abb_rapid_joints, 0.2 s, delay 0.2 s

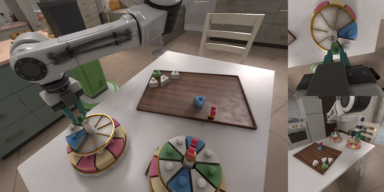R joints 8 70 98 105 -69 -87 -112, 507 -370 159, 0 0 -100, -4 -100 0, 26. Torso joints 490. Base. Camera 894 -450 484, -50 56 -66, 80 60 -10
MoveAbsJ [7.6,70.3,98.2,104.8,-69.0,-87.4,-112.1], vmax, fine, tool0;
g_MoveTo 26.1;
Set_torso [490.1];
Set_base [0.0,0.0,0.0];

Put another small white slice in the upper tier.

MoveAbsJ [0.0,74.0,96.8,112.8,-72.8,-90.0,-104.0], vmax, fine, tool0;
Set_torso [489.2];
Set_base [0.1,0.0,0.0];
